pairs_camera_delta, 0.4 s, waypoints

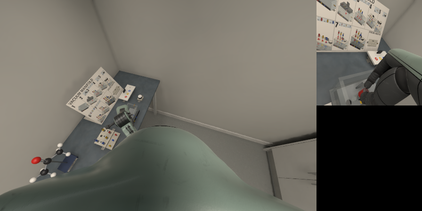R -260 89 813, -3 48 88, -36 -82 44, 3, tips 20 38 148, 22 67 150, 8 53 77, -14 51 68. Base. Camera 1749, 0 -52 -85

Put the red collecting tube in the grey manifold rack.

position x=+0 y=+10 z=+18 rotation rx=+0.5 ry=-0.1 rz=+0.1 grip=-3 thumb thumb_x=+2 thumb_y=+12 thumb_z=-3 index index_x=+2 index_y=-11 index_z=-4 middle middle_x=+0 middle_y=-1 middle_z=+0 ring ring_x=+0 ring_y=+0 ring_z=+0 | base forward=+0 left=+0 turn_left=+0.0
